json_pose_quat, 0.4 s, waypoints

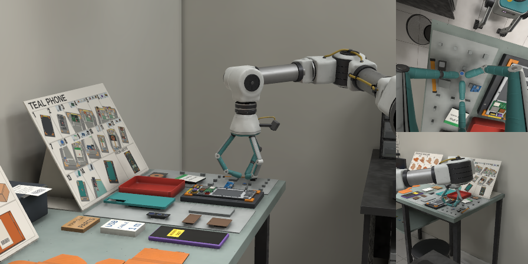R 534 -280 1, 0 0 -100, 27 96 0, 16, tips 0 -14 168, 13 7 168, -12 7 168. Base. Camera 153 1343 476, 30 -93 -19, -95 -30 0
{"arm": {"position": [0.534, -0.280, 0.001], "rotation": [0.000, -0.135, -0.991, 0.000], "gripper": 0.016, "thumb": [0.000, -0.014, 0.168], "index": [0.013, 0.007, 0.168], "middle": [-0.012, 0.007, 0.168]}, "base": [0.000, 0.000, 0.000]}

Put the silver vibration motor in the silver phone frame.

{"arm": {"position": [0.534, -0.280, -0.018], "thumb": [0.000, -0.013, 0.168]}}
